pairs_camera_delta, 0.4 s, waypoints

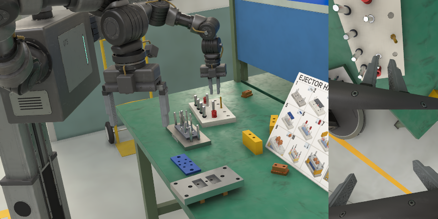R -55 23 929, 12 93 36, 95 0 -31, 110. L 226 -81 1908, 11 93 35, 97 -3 -24, 20. Base. Camera 1568, -11 -93 -36

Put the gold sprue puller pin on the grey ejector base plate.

R: position x=+0 y=+0 z=+0 | L: position x=+27 y=+0 z=+33 rotation rx=+0.0 ry=-4.3 rz=-1.6 | base forward=+0 left=+0 turn_left=+0.0
